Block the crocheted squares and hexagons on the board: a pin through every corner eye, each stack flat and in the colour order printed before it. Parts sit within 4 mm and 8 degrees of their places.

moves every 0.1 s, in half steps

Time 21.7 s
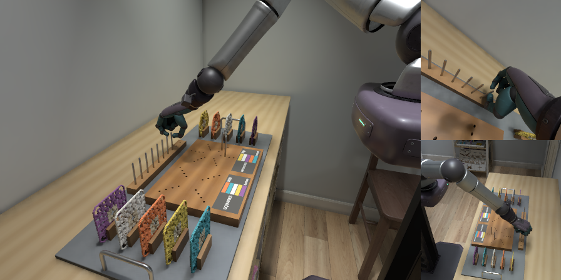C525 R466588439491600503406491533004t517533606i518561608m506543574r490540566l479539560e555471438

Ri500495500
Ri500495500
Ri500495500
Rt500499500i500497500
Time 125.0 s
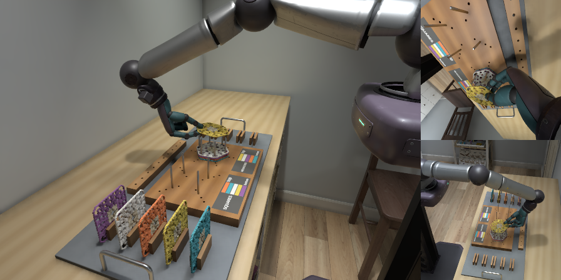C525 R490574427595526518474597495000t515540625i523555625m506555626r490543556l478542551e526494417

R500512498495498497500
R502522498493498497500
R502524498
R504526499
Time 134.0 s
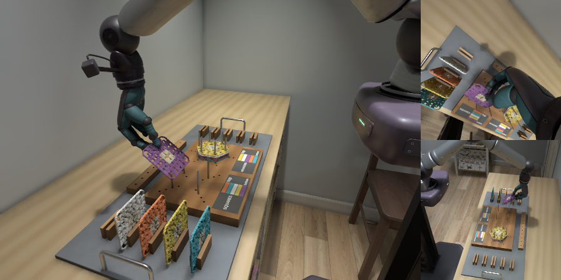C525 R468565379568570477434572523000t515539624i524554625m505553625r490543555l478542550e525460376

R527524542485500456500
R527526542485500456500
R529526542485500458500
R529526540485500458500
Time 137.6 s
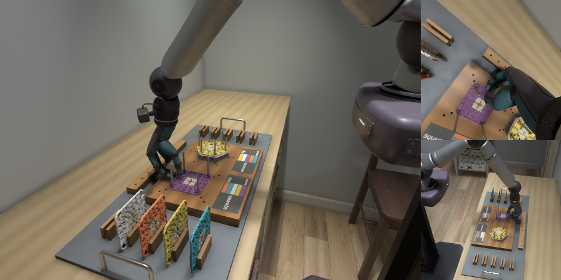C525 R476592392550585483420553528012t515533624i524559625m506561625r490543558l478542552e524463382

R500484502503500508500
R487464506503500508500l500499502
R487434506505500517500r500500502l501498503
R496412501509500529500l501499503
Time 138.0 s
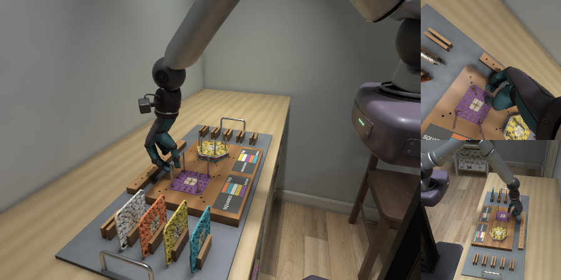C525 R474585393543589485416546529013t515533624i523561625m506561625r490542561l478540556e527458380

R507408481512500539500r500500502
R515420457515500540500r500500502l500500502
R522450424514500538500r500500502
R528476396512500537500r500500502l500500502
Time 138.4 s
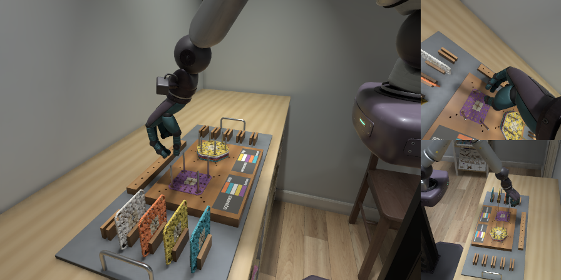C525 R475573384520598493408521532013t515533624i523561625m506561625r490542563l478539558e538444370

R533494377512500537500
R534500373512500537500i500501501r500499501
R534500373512500537500r500499501l501500501
R535500375512500537500
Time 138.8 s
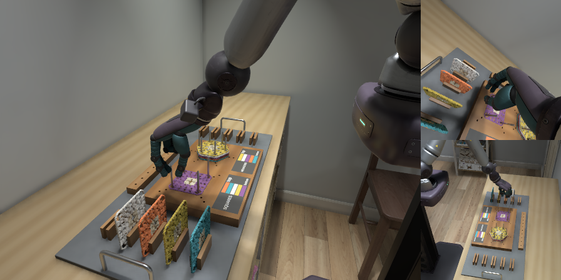C525 R480573362498600501406498533014t515533624i524562626m506561625r490541565l479539559e546444342

R533500375512500537500r500499501
R532504381512498535500
R526518407510498527500
R517536441507498517500
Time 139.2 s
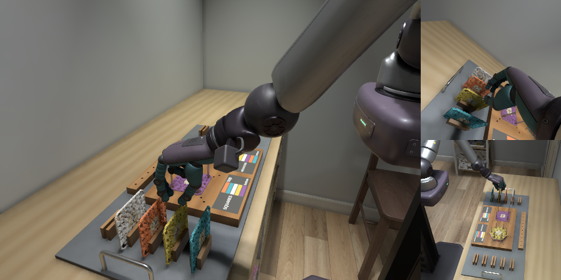C525 R483574344481598507408479532014t515533624i523562626m506561625r490540566l479539560e562456311

R508546472
R504546489
R504530497
hold
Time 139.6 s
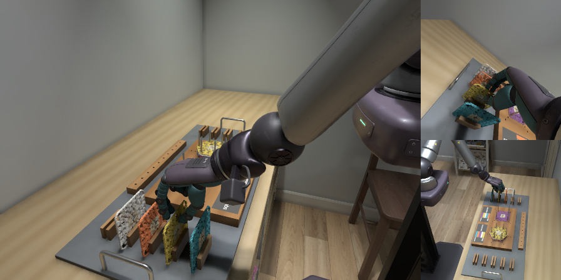C525 R484581341477597508408476532014t515533624i523562626m506561625r490540566l479539560e563465304

hold
hold
Rt500505500i500494500m500495500
hold
Rt500505500i500493500m500494500
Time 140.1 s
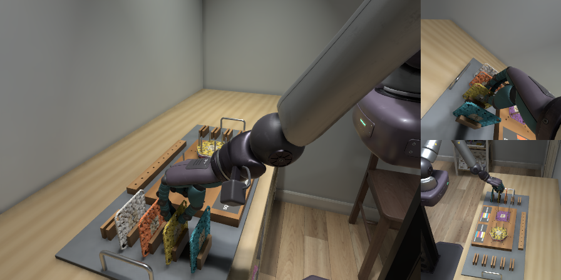C525 R484582340477597508408476531006t515536624i524557626m506558626r490540566l479539560e562465304

Rt500505500i500493499m500494500
R502496502t500501500m500494500
R502480502t501505498i499497498m500498498
R502458502t501513495i498495498m499497497r500500498l500500498
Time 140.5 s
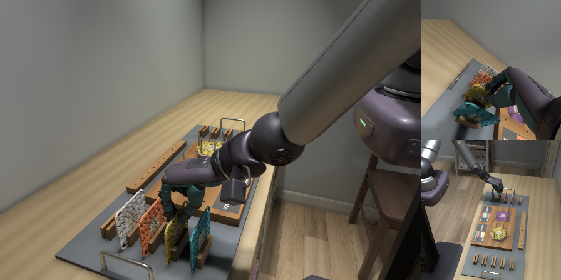C525 R484581340477597508408476531002t515536625i524553626m507553626r490540566l479539560e563464304

R500432502t502519492i498493497m499495496r500500497
R502414502i498491497m499493496r500500497l501500497
R502396502t502516494m500492496r500500497
R503386504r500500497l501501498
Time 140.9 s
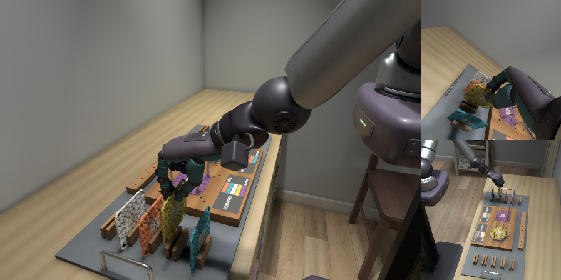C525 R484569340477597508408476531000t515539624i524554626m506554625r490540563l479539557e571454307

R499402516496500488500r500500497l500500498
R495430529492502477500r500500497l500500498
R489470546488502465500
R486498553488500461500r500501497l500501498
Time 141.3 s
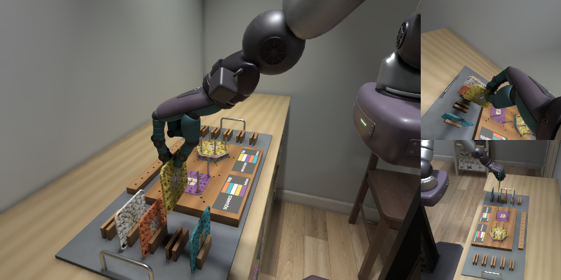C525 R484553344489599504406488533000t515539624i524553626m507554625r490540559l479540554e575443316

R487514557485500458500
R487516557485500458500
R487518557485500458500r500501499l500501498
R488518555485500458500
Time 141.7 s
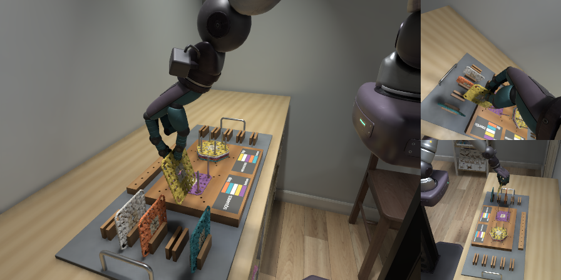C525 R482556354515599496407515533000t515539624i524553626m507554625r490541557l478541552e561438332

R488520555485500458500e423524551
R488520555485500458500r499502499e422534543
R491522556485500458500e420544541
R491522556485500458500
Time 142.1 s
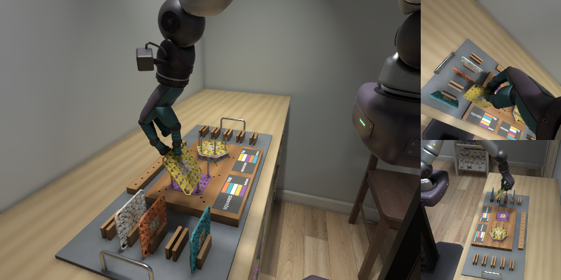C525 R481560363540591487414542530000t515539624i524553626m507554625r490543556l478542551e547443341

R491524556485500456500
R491522556485500456500
R490524554485500458500
R490524554485500458500
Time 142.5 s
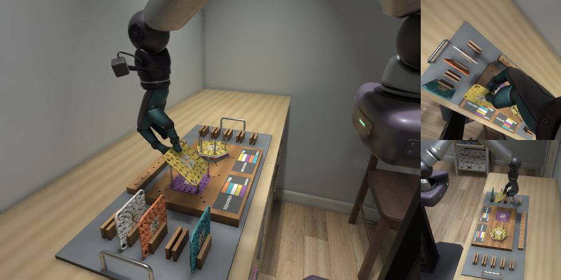C525 R479564373562575479429566525000t515539624i524553626m507554625r490543556l478542551e533454350

R490524554485500458500
R492524554485500458500
R493524556485500458500
R492526554485500458500
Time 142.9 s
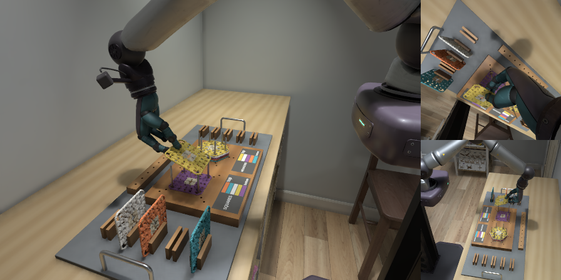C525 R478568382580554473449584518000t515539624i524553626m507554625r490543556l478542551e521470362

R492526554485500458500
R494526550485500460500
R498528539489500469500
R500530526493502479500
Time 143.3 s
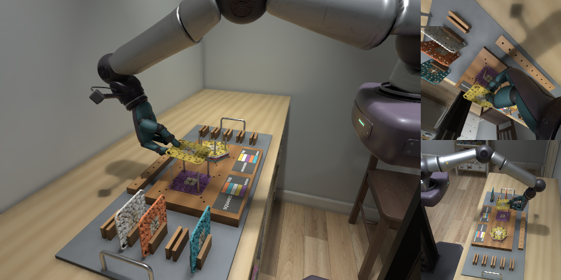C525 R477572391590531469471595510000t515539624i524553626m507554625r490543556l478542551e514491376

R502522512
hold
hold
hold
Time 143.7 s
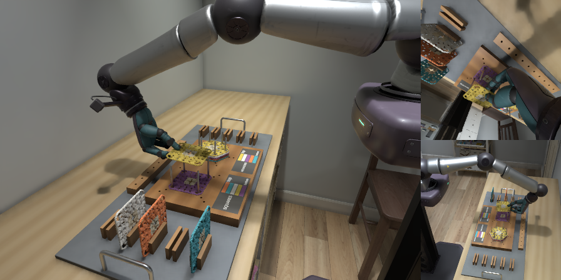C525 R477575392591526468475596509000t515539624i524553626m507554625r490543556l478542551e513498380

hold
R502506502505502503500
R504514501511504506500
R504522499511504506500
R504524499
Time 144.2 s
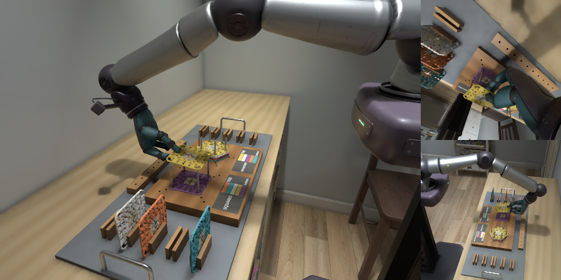C525 R477577392590530468473595514000t515539624i524553626m507554625r490543556l478542551e513496378

R504528501
R503528504500500502500
R504530501501500508500
R504532499505500515500t503517494
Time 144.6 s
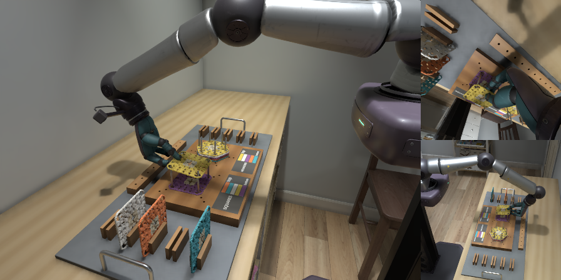C525 R477582392589532468471595515000t515539624i524553626m507554625r490543556l478542551e513499378

R506532499505500517500e500484474
R504528499505500517500
R504518501504500512500
hold
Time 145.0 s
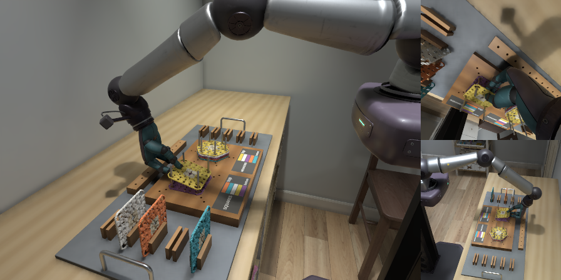C525 R477588392586540469463591517000t515539624i524553626m507554625r490543556l478542551e513496374

hold
hold
R504498499505498515500t502513496i499494498m499495498
R508500499509498531500t501504499i500498499m500498499
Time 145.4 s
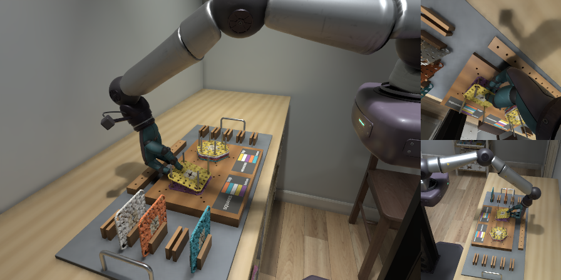C525 R477589392585544469460590518000t515539624i524554626m507554625r490543556l478542551e513494373

R510500496513498542500t500499500i500501500m500501500
R506504499513496544500t500497500i500503500m500503500
R491504506513496544500t500495500i499505500m500505500
R480506511513496544500t500494499i500508499m500506499r500498504l500499504
